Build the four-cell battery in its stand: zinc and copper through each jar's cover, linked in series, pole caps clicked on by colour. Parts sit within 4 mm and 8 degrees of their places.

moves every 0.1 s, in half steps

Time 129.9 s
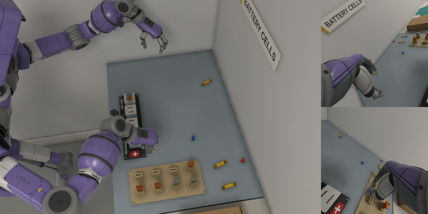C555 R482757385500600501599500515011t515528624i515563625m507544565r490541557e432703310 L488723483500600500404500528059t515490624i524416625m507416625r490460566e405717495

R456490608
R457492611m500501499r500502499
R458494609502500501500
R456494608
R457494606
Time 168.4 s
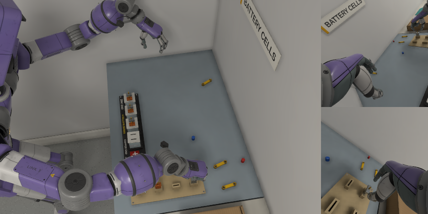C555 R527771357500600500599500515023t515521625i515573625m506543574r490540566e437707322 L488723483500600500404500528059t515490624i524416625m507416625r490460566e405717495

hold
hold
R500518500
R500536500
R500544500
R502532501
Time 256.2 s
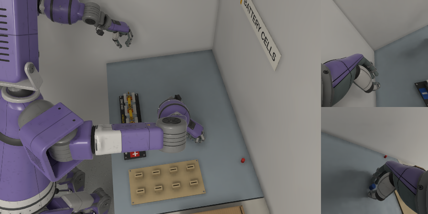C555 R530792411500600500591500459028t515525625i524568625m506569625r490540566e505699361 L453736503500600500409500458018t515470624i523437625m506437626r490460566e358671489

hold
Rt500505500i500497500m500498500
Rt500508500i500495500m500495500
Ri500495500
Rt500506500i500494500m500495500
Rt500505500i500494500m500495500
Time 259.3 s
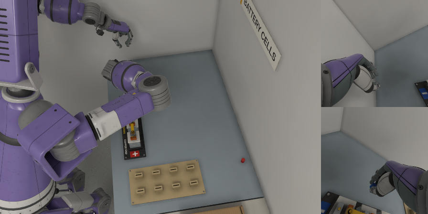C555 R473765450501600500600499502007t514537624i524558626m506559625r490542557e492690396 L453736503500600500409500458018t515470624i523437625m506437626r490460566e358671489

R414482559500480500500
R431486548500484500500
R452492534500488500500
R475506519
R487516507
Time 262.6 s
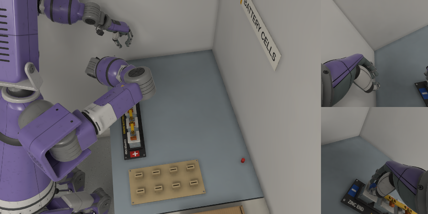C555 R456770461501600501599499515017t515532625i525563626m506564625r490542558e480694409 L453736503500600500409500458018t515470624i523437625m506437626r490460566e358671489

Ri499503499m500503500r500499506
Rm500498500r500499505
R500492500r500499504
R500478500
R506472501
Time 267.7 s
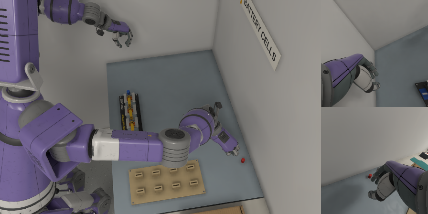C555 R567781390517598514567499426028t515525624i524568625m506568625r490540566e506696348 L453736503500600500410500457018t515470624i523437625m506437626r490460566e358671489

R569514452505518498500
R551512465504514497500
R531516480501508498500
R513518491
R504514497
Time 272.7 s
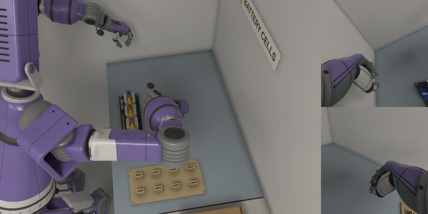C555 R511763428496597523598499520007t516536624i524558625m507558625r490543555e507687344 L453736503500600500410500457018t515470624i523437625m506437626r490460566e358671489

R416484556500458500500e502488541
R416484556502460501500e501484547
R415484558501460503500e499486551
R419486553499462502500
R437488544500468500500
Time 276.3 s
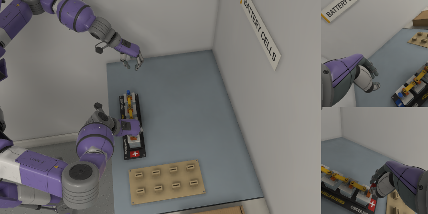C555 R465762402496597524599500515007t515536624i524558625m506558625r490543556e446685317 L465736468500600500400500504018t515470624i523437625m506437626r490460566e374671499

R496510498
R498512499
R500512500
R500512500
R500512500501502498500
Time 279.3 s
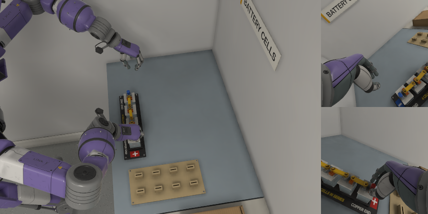C555 R465770402497597524599499514019t515530624i525564625m506564625r490542558e446691318 L465736468500600500400500504018t515470624i523437625m506437626r490460566e374671499

Rr500498506
R501496498r500499505
R501484498
R502472501
R510474503r500500501
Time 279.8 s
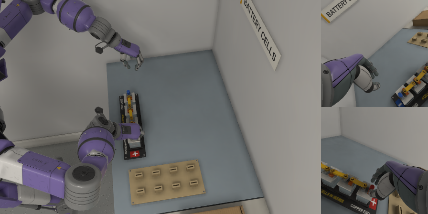C555 R465767401497597524599499514021t515529624i524565625m506565625r490540565e446689317 L465736468500600500400500504018t515470624i523437625m506437626r490460566e374671499

R517484502
R523496503
R523504503
R514510503
R504514500
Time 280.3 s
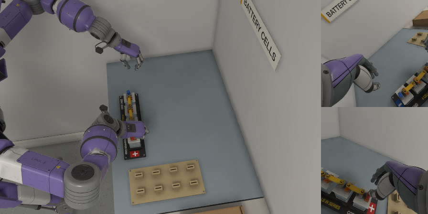C555 R470766402497597524599499514021t515529624i524565625m506565625r490540566e446688318 L465736468500600500400500504018t515470624i523437625m506437626r490460566e374671499

R500516500
R499518497
R498518499
Rt499498501
R500508500e502496505
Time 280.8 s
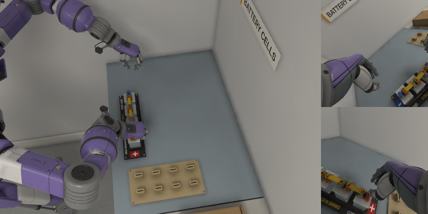C555 R470767402497597525599499514020t516530624i524565625m506565625r490540566e446689318 L465736467500600500400500504018t515470624i523437625m506437626r490460566e374671499

R500502500
R500496500t499497501
R498492499
R500492500
Rt500501500
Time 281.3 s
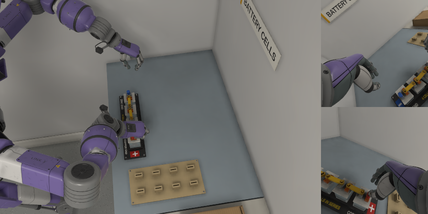C555 R470765402497597524599499514023t515527625i524565625m506565625r490540566e446687318 L465736468500600500400500504018t515470624i523437625m506437626r490460566e374671499

hold
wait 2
R498496499t500498499i500503500m500503500
R500480500t500492499i500508500m500508500
R501460498t500487500i500513500m500513500
R496440494t500483500i500516500m500516500
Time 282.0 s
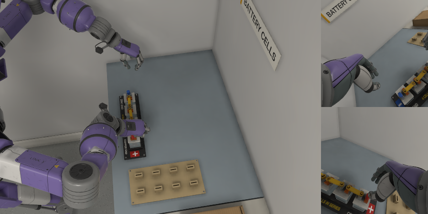C555 R470761402497597524599499514036t515521624i524572625m506573625r490540566e446685317 L465736468500600500400500504018t515470624i523437625m506437626r490460566e374671499

R491430487
R482422469t500493500
R473420452
R468428448e463464436
R472444454
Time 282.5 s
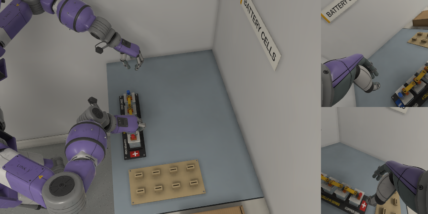C555 R465742393498597525599499514060t515509624i524584625m506584625r490540566e440676305 L465736467500600500400500504018t515470624i523437625m506437626r490460566e374671499

R479468467
R488484478
R496498491
hold
hold
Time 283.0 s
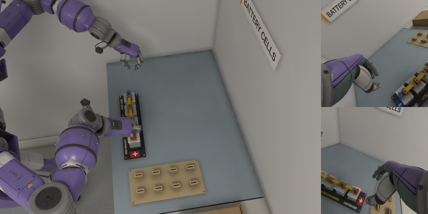C555 R462738388497597524599499514060t515509624i524584625m506584625r490540566e436675299 L465736468500600500400500504018t515470624i523437625m506437626r490460566e374671499

R500500500
hold
hold
hold
hold
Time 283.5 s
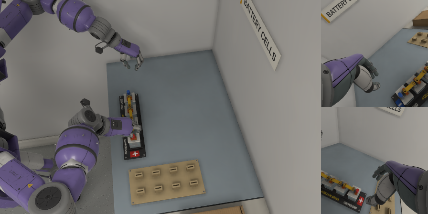C555 R462738388497597524599499514060t515509624i524584625m506584625r490540566e436675299 L465736468500600500400500504018t515470624i523437625m506437626r490460566e374671499

hold
hold
hold
hold
hold
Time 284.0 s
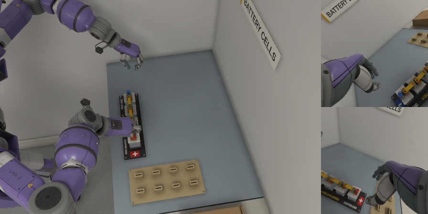C555 R462738388497597524599499514060t515509624i524584625m506584625r490540566e436675299 L465736468500600500400500504018t515470624i523437625m506437626r490460566e374671499

done
